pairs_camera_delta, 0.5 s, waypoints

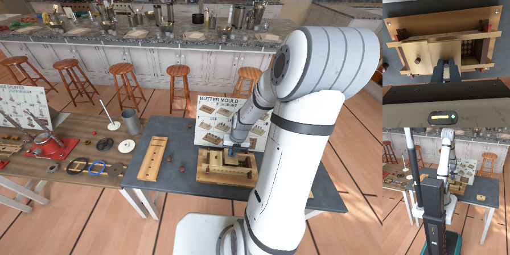R 198 131 748, 0 69 72, 99 9 -9, 11. Base. Camera 1563, 0 -69 -72

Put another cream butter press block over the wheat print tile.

position x=-4 y=+5 z=+5 rotation rx=-0.1 ry=-0.5 rz=-0.1 grip=-11 | base forward=+0 left=+0 turn_left=+0.0
